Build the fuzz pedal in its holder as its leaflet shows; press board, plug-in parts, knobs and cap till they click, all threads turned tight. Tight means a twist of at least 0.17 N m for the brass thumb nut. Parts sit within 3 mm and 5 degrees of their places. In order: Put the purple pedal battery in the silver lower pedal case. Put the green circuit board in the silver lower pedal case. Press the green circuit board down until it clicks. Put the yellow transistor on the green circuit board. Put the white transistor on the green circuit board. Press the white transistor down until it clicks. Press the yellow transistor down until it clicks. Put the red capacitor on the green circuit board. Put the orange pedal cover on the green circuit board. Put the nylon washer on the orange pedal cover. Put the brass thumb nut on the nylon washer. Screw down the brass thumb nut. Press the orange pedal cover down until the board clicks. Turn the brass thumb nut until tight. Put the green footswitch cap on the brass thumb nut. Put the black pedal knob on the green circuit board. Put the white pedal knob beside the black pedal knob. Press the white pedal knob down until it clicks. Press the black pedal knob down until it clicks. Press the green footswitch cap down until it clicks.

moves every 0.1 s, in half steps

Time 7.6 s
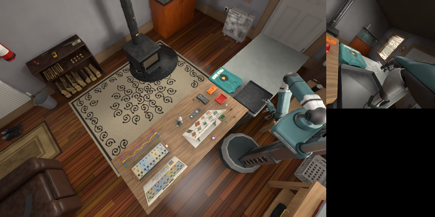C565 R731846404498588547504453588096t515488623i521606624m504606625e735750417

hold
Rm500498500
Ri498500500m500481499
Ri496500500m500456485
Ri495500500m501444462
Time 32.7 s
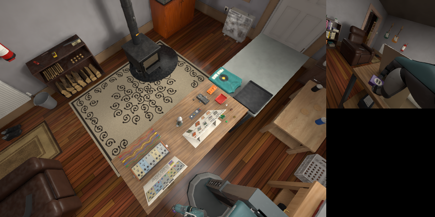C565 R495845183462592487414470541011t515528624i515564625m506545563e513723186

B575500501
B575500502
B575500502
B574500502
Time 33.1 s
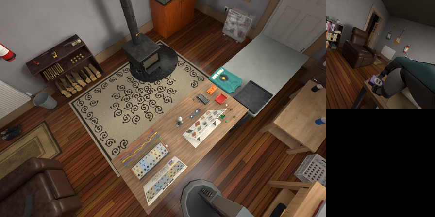C565 R470845161462592487414470541011t515528624i515564625m506545563e489723164

B573500501
B572500501
B571500501
B569500502
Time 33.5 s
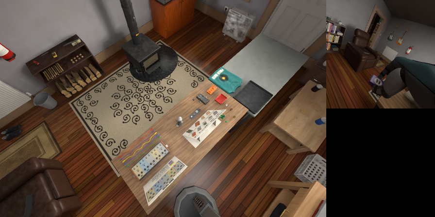C565 R447845139462592487414470540011t515528624i515564625m506545563e465723142

B567500502
Rt500511497 B565500501
B562500501
B559500501
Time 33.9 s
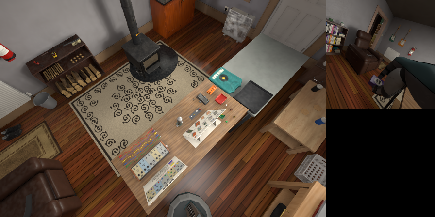C565 R426845120462592487413470540011t515528624i515564625m506545563e444723123

B555500501
B552500501
B549500501
B545500501
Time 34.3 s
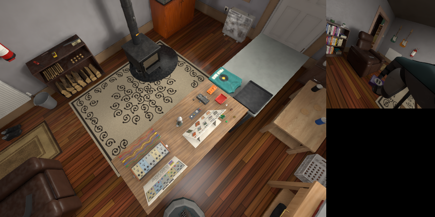C565 R409845104462592487413470540011t515528624i515564625m506545563e427723107

B540500501
B536500501
B532500501
B527500501
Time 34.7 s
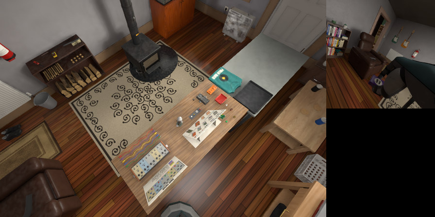C565 R398845094462592487413470540011t515528624i515564625m506545563e415723096

B522500500
B517500500
B512500500
B507500500
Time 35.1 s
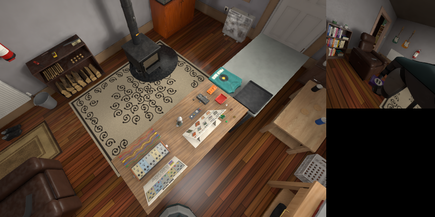C565 R391845087462592487413470540011t515528624i515564625m506545563e409723091

hold
hold
hold
B501500498
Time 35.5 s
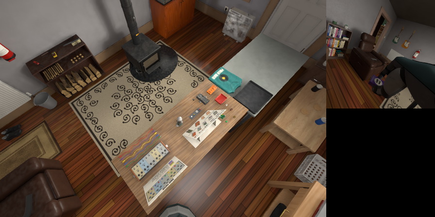C565 R391845087462592486413470540011t515528624i515564625m506545563e409723090

B505500494
B509500487
B514500479
B518500472
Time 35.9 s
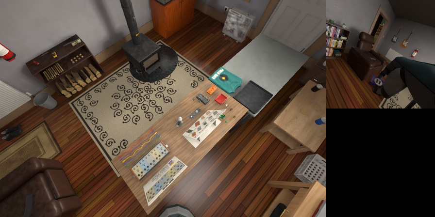C565 R388845088462592488415470543011t515528624i515564625m506545563e406723091

B523499466
B527499460
R498500502 B531499455
B534498450
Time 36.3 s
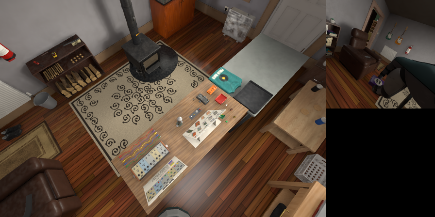C565 R380845095461592492420470552011t515528624i515564625m506545563e399723095

B538498443
B542498440
B545497435
R500500500 B547497430
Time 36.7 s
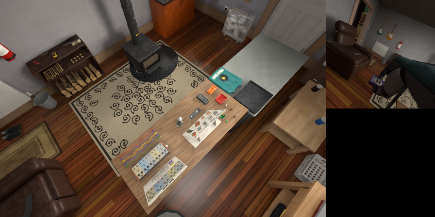C565 R370845106460592500431470566011t515528624i515564625m506545563e388722104

B549497428
B552496424
B554496420
B555496420
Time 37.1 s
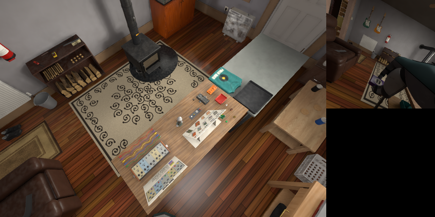C565 R360845123461592509449470580011t515528624i515564625m506545563e377722116

B556496419
B557495416
B557495416
B556495418
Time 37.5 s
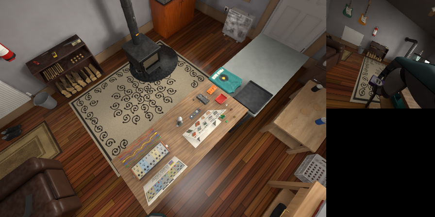C565 R353845144465592519471470591011t515528624i515564625m506545563e368722133

B556495418
R502500502 B556495419
B555495421
B553495423
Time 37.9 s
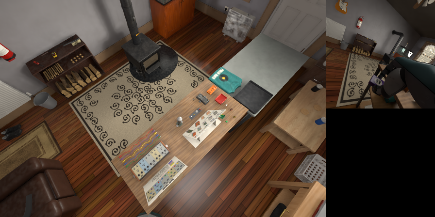C565 R353845165471592527494470595011t515528624i515564625m506545563e364722151

B551496426
B549496431
B547496433
R500500500 B544497437
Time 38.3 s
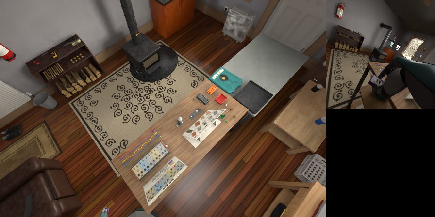C565 R356845184477592533515470594011t515528624i515564625m506545563e364723167

B540497442
B537497446
B533497452
B529498460
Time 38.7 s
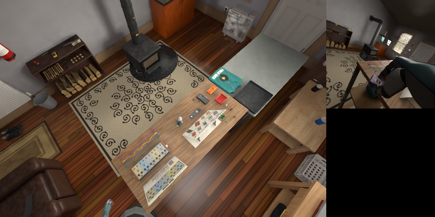C565 R362845198483592536532470590011t515528624i515564625m506545563e367723180

B526498467
R500498498 B522499473
B517499480
B512499485
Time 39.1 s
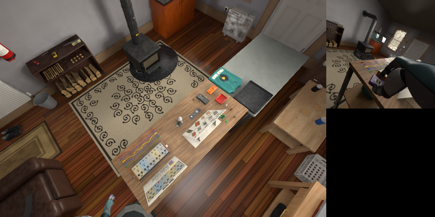C565 R365845205487592538540470587011t515528624i515564625m506545563e369722187

R500500498 B508499489
B504499494
B503499497
B507499498
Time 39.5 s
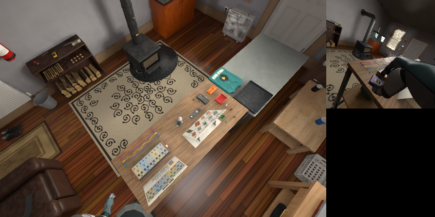C565 R366845207487592538541470586011t515528624i515564625m506545563e369723189

B515499499
B522499502
B529499506
B535500509
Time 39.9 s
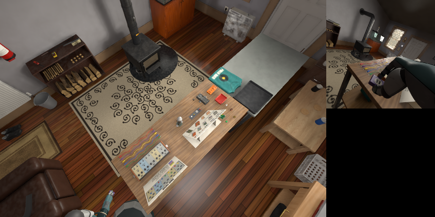C565 R362845213488592538543470585011t515528624i515564625m506545563e365723195

B541500511
B547501510
B553501509
B557501507
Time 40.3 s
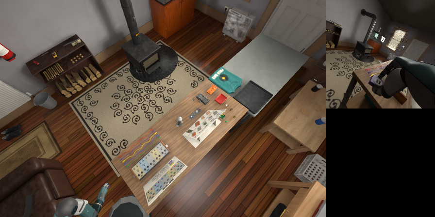C565 R348845229488592538543470585011t515528624i515564625m506545563e351723211

B561501506
B565502506
Rt502511498 B568502506
B570502503
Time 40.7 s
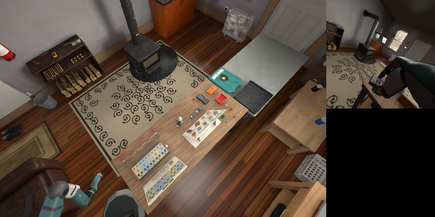C565 R329845250487592538542470586011t515528624i515564625m506545563e332723232

B571502502
B572502501
B572501499
B572501498
